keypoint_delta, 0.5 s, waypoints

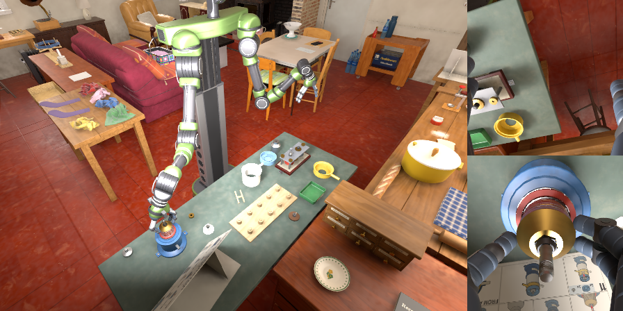R -337 950 615, 0 100 0, 65 0 76, 54, tips 0 -36 145, 12 35 146, -12 35 146. L 477 808 1498, 0 100 0, 92 0 40, 126, tips 0 75 145, 12 -74 147, -12 -74 147. Base. Camera 1875, -2 66 75, 100 3 0

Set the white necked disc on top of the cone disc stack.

R500477500497499496504499504t500497500i500503500m500502500 L500500500 B500500500
